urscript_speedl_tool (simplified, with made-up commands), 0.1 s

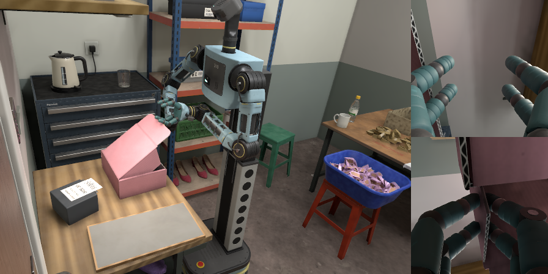R -282 682 1280, -73 8 -68, 68 -6 -73, 0, tips 18 -5 131, 19 8 131, -19 9 131, -19 -5 130. L -152 512 1218, -83 -16 -53, 14 -99 9, 54, tips 19 35 131, 19 -35 131, -19 -35 131, -19 35 131. Base. Camera 823, 4 45 89, 100 -9 0

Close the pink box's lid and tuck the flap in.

right: speedl(in_tool([0.000, 0.000, 0.000, 0.00, 0.00, 0.00]), a=5)
right: rq_move(255)
right: set_thumb([0.000, 0.000, 0.000])
right: set_index([0.000, 0.000, 0.000])
right: set_middle([0.000, 0.000, 0.000])
right: set_ring([0.000, 0.000, 0.000])
left: speedl(in_tool([-0.002, -0.093, -0.056, -0.19, -0.01, -0.03]), a=5)
left: rq_move(131)
left: set_thumb([0.000, 0.000, 0.000])
left: set_index([0.000, 0.000, 0.000])
left: set_middle([0.000, 0.000, 0.000])
left: set_ring([0.000, 0.000, 0.000])
set_base([0.000, 0.000, 0.00])
